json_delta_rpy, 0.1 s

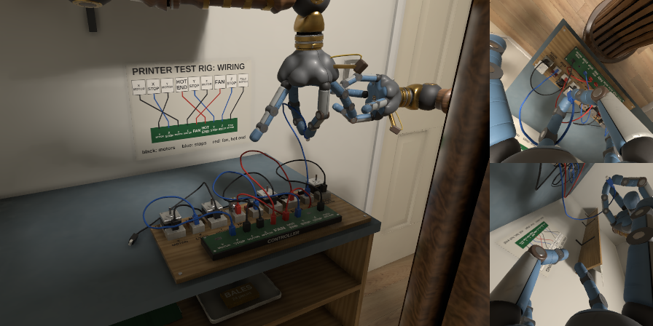R 583 -326 254, 33 94 0, 0 0 100, 24, tips 0 -21 179, 141 0 162, 0 22 178, -146 0 157. L 449 -109 225, 1 -6 -100, -100 0 -1, 4, tips 0 12 178, 140 0 161, 1 -12 178, -137 0 165. Base. Camera -176 386 451, 82 -44 -37, -47 -88 1

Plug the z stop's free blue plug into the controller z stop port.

{"right": {"index": {"index_x": -0.9, "index_y": 0.0, "index_z": 0.8}}, "left": {"position": {"x": -19.9, "y": -0.9, "z": -12.9}, "rotation": {"roll": 4.8, "pitch": 0.0, "yaw": 0.2}, "grip": 0.00}}
